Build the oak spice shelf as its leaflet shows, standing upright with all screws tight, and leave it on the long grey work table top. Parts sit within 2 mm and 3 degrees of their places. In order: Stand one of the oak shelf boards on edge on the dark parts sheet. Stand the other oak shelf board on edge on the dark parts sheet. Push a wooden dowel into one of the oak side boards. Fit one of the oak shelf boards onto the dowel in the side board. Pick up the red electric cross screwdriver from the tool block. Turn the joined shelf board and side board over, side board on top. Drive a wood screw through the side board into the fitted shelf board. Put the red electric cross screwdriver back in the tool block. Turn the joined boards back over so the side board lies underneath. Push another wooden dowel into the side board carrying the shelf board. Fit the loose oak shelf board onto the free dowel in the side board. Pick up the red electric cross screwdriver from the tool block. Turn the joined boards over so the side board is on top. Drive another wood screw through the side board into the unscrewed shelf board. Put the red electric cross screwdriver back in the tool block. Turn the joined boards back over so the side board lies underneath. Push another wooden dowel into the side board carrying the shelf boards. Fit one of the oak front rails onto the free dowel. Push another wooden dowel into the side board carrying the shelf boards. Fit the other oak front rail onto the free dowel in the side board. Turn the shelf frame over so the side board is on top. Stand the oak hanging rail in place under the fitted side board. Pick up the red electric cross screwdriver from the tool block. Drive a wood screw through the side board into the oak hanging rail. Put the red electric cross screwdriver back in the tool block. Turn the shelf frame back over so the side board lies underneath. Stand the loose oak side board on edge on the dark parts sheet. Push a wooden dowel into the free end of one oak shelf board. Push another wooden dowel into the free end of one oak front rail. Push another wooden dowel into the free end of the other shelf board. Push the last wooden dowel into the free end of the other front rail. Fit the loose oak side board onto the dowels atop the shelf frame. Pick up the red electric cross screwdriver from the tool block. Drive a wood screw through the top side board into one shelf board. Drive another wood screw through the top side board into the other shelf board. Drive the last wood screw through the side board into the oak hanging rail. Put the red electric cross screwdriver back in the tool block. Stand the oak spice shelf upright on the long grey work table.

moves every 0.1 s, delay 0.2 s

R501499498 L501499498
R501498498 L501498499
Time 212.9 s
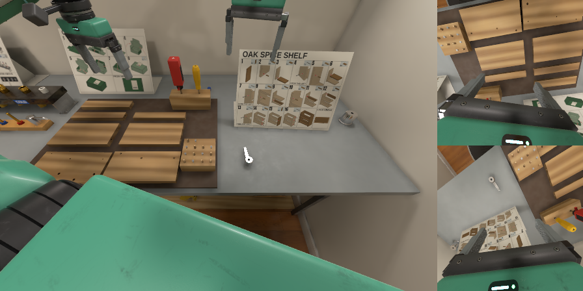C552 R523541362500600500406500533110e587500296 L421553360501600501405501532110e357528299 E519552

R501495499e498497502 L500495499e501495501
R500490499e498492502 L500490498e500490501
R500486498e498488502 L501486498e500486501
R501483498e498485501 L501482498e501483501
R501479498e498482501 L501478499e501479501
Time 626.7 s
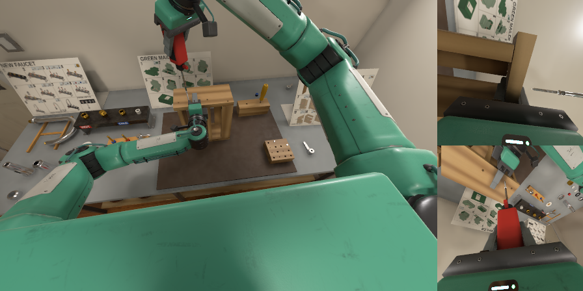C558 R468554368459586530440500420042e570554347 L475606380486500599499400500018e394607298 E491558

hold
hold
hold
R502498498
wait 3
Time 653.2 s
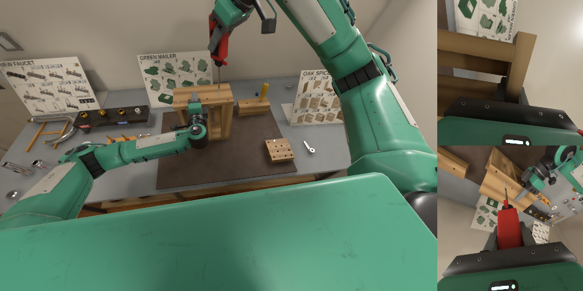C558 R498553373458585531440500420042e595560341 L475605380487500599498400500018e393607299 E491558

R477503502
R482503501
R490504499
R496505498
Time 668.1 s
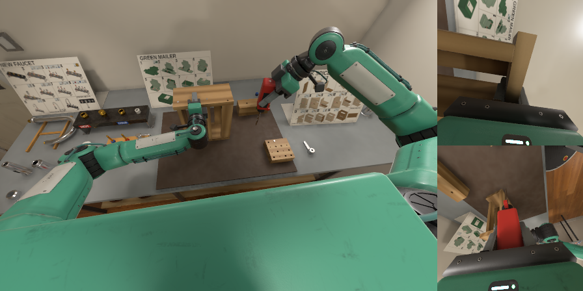C558 R542593357448585507487500401042e642578302 L475605380487500599499400500018e393607298 E491558

R536540492500492500500
R524532495
R510523497
R502514498500500500500
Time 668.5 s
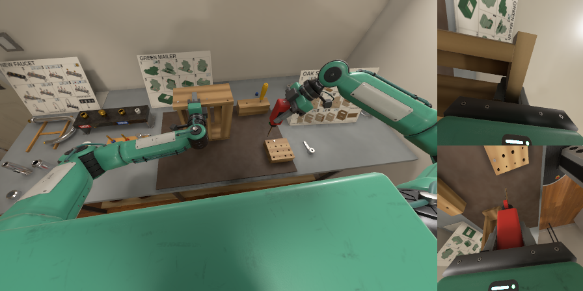C558 R559612354447585499502500400042e651575287 L474605380487500599499400500018e393607299 E491558

R500507498
R500502497
hold
R499498498
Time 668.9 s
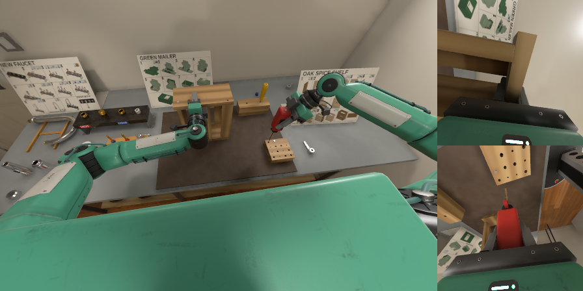C558 R562620353447585498503500400042e652575284 L475605380487500599499400500018e393607299 E491558

hold
R499498499
hold
R499498499
R498498499
hold
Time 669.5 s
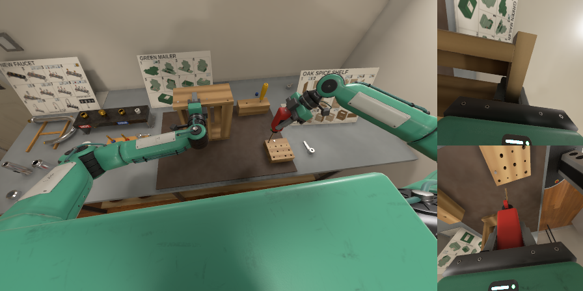C558 R562620353447585498503500400042e652575284 L475605380487500599499400500018e393607299 E491558

hold
hold
R505498501
R511499504
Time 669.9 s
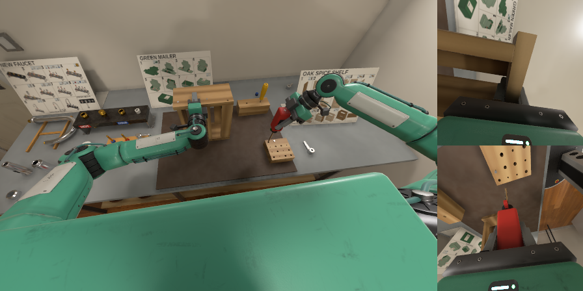C558 R561620354447585498503500400042e652576284 L475605380487500599499400500018e393607299 E491558

R518500507
R522501509
R519503507
R512505504501500499500
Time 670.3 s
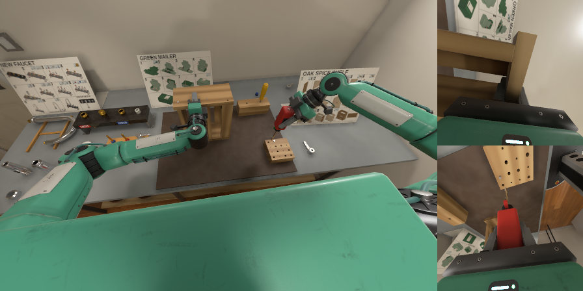C558 R567621356447585498503500400042e653575283 L475605380487500599499400500018e393607299 E491558

R505506501
R501506499
R499505499
R499504499
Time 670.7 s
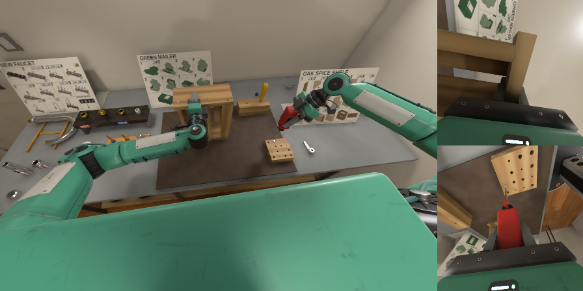C558 R572624359448585499503500400042e653574282 L474605380487500599499400500018e393607299 E491558

R500503498
R500502498
hold
hold
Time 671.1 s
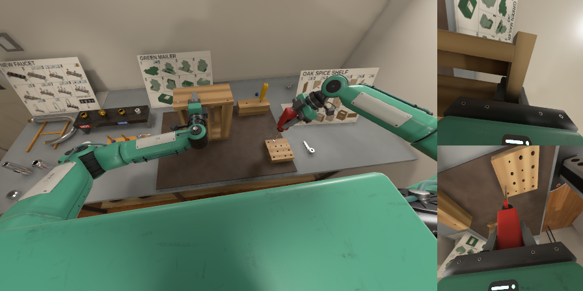C558 R572625359448585499503500400042e653575283 L475605380487500599499400500018e393607299 E491558

hold
hold
hold
R500498498
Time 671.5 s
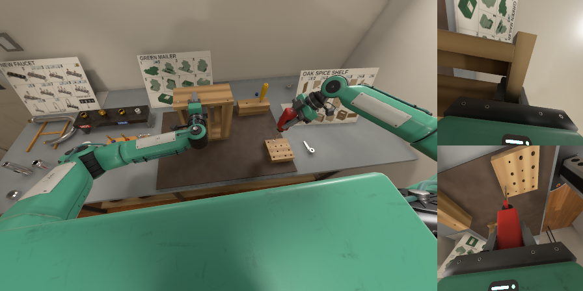C558 R572626359448585499503500400042e653575282 L475605380487500599499400500018e393607299 E491558

R500495498
R499491499
R499486499
R499484498
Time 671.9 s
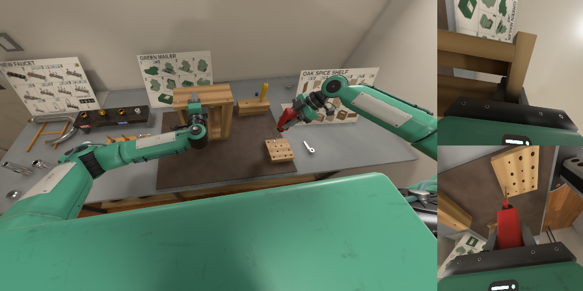C558 R572625359448585499503500400042e653575282 L475605380487500599499400500018e393607299 E491558

R500484498
R500483498
R499478499
R499474499
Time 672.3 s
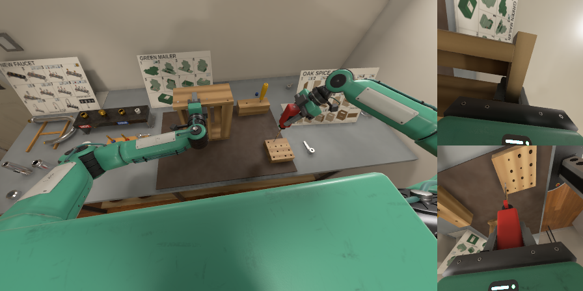C558 R572619359448585499503500400042e653573282 L475605380487500599499400500018e393607299 E491558

R499476498
R499481498
R499488499
hold
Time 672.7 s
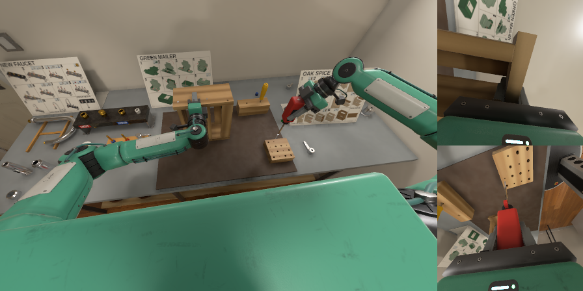C558 R572610359448585499503500400042e654572283 L475605380487500599499400500018e393607299 E491558

R500498498
hold
hold
R499498498
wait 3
R492490493500502500500
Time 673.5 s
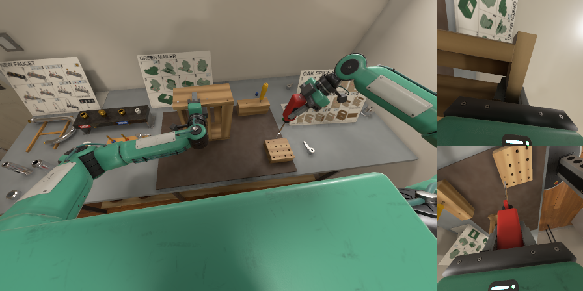C558 R572609359448585499503500400042e653571283 L475605380487500599499400500018e393607299 E491558

R484481487500505500500e500494502
R474470481500508499500e500492504
R466462479500511499500
R461458484500512499500
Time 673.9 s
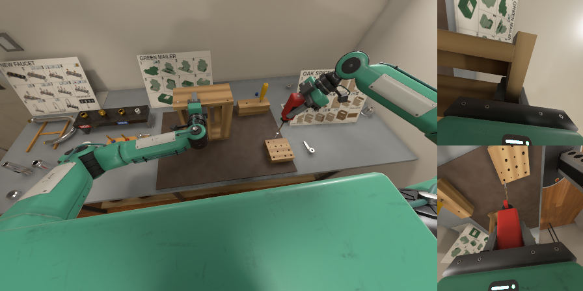C558 R567604356448585501498500400042e654570283 L474605380487500599499400500018e393607299 E491558

R460458491500512499500
R458458500500512500500
R457458507500513500500
R457458510500513500500
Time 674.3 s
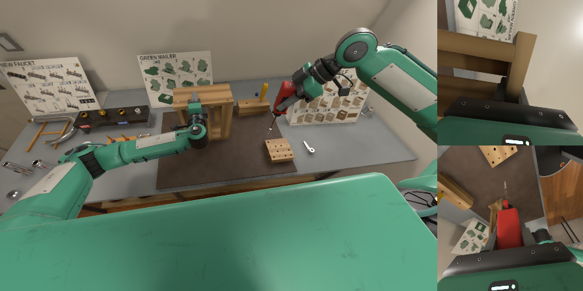C558 R551587351451586510480500402042e650570291 L475605380487500599499400500018e393607299 E491558

R457458512501512501500
R458459515501512501500
R459461519500513501500
R460463526501513501500
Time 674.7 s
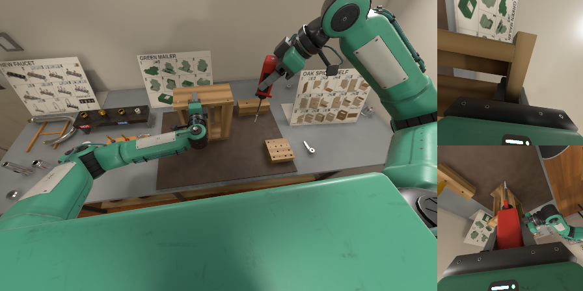C558 R533570356453586519462500407042e635572313 L475605380487500599499400500018e393607299 E491558

R461466531501512501500
R463467534501511501500
R466471532501509501500
R478486521
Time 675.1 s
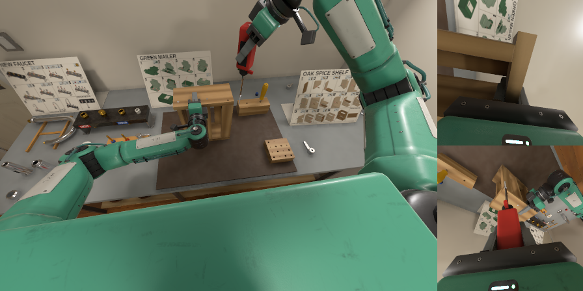C558 R516556368457586528446500416042e615564331 L475605380487500599499400500018e393607299 E491558

R490502509
R499508501
R501506498
R501503498
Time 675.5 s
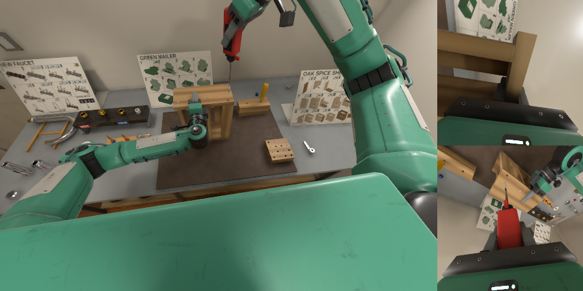C558 R508552376458585531441500419042e603559338 L475605380487500599499400500018e394607299 E491558

hold
hold
hold
hold
hold
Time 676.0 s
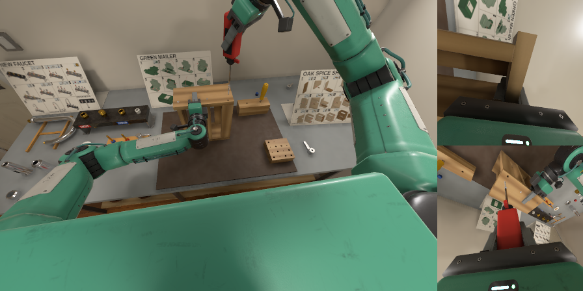C558 R508554376458585531441500419042e604561338 L475605380487500599499400500018e393607298 E491558

R500497497
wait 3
R499499496
R499501494
R498502492
R498503491
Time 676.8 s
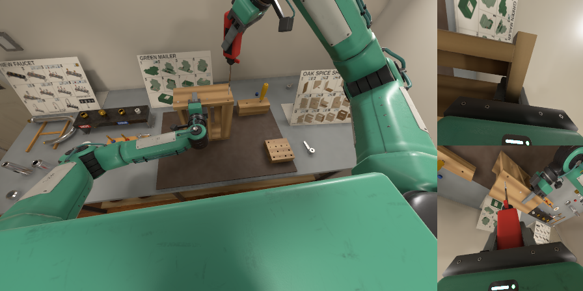C558 R508554376458585531441500419042e604561337 L475605380487500599499400500018e393607298 E491558

R498504492
R499505494
R499505496
R499504497
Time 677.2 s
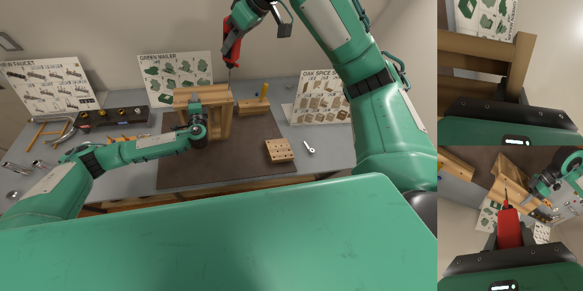C558 R508556373458585531441500419042e604562337 L475605380487500599499400500018e393607299 E491558

R499503497
R499502497
R500501497501501500500
R500500498
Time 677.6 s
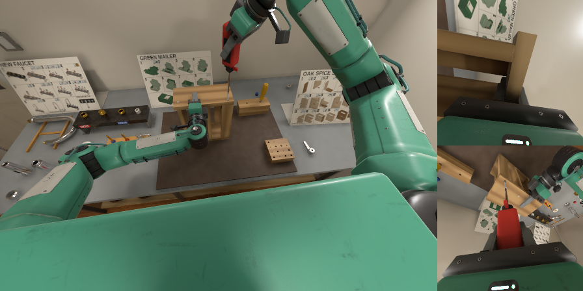C558 R508559373458585531441500419042e605564337 L475605380487500599499400500018e393607298 E491558

R500499498
hold
hold
R500499498
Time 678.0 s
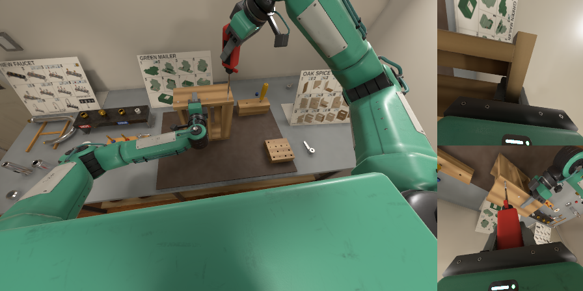C558 R508560373458585532440500420042e605564336 L475605380487500599499400500018e393607299 E491558

R500500498
R499500497
R499501497
hold
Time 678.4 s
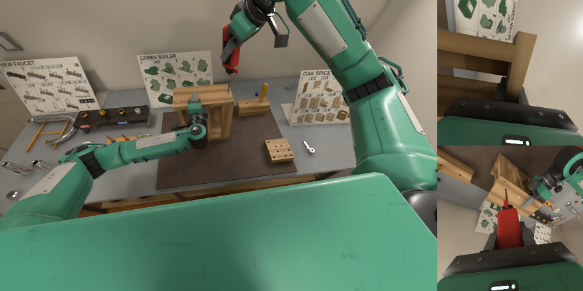C558 R508560373458585532440500420042e606565336 L475605380487500599499400500018e393607299 E491558

R500500498
hold
hold
hold
